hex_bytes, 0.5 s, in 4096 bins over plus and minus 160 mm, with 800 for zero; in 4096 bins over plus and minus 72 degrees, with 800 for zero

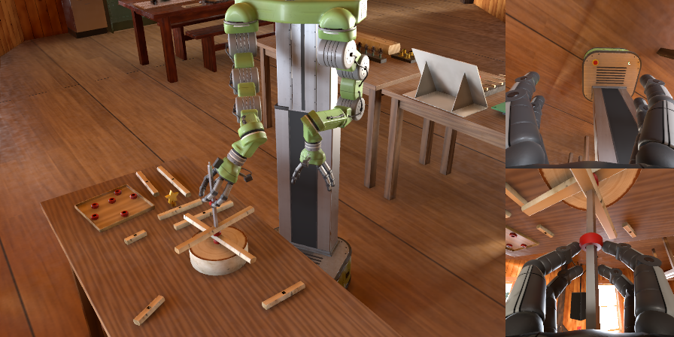R -193 891 1432, -61 77 -19, 31 1 -95, 26, tips 18 -18 147, 18 23 147, -18 18 146, -18 -18 146. L 177 1041 1753, 0 100 0, -89 0 46, 126, tips 18 74 147, 18 -74 147, -18 -74 147, -18 74 147. Base. Camera 1131, -3 48 88, 100 6 0

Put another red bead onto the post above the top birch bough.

A5E806AE3800800800CF3800800800800800800800800800800800800800800800800800800000800800800800800800800800800800800800800800800
